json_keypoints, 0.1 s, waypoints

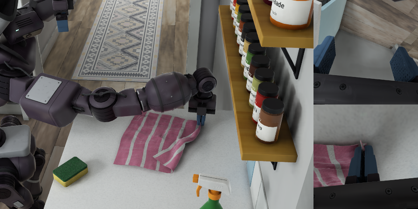R 914 -449 27, 1 0 -100, 94 -34 1, 3. L 457 -52 269, 0 0 -100, 0 100 0, 94. Camera 501 -1605 990, 17 79 -59, 98 -20 1
{"right": {"points": [912.8, -449.3, 147.4, 902.7, -444.9, 27.3, 924.5, -452.9, 27.5]}, "left": {"points": [456.7, -52.1, 388.9, 456.7, 4.9, 268.9, 456.6, -109.1, 268.9]}}

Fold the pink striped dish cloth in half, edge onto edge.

{"right": {"points": [914.2, -447.6, 144.6, 904.1, -443.3, 24.5, 927.2, -451.7, 24.8]}, "left": {"points": [456.2, -52.2, 389.1, 456.2, 4.8, 269.1, 456.1, -109.2, 269.1]}}
